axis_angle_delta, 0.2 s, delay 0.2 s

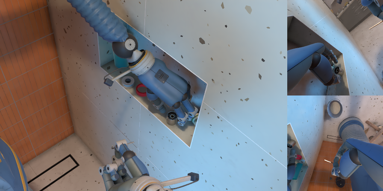R 420 -265 116, 28 96 0, -26 8 -96, 0, tips 30 65 177, 34 86 178, 11 72 101, -19 69 90. L 689 -250 56, 27 -8 -96, -22 96 -14, 60, tips 26 -32 198, 42 -117 200, 11 -118 200, -18 -65 106. Camera 99 -708 998, 45 47 -76, 75 -66 4

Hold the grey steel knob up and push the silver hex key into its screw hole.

right position: 0.0 0.0 0.0; rotation: 0.50 -0.56 0.66 0.1; thumb: 0.2 1.1 -0.5; index: 0.1 -0.9 -0.4; middle: 0.0 -0.1 0.0; ring: 0.0 0.0 0.0
left position: 0.0 0.1 -2.0; rotation: -0.03 -0.85 -0.52 0.5; gripper: 6.0; thumb: 0.0 0.0 0.0; index: 0.0 0.0 0.0; middle: 0.0 0.0 0.0; ring: 0.0 0.0 0.0
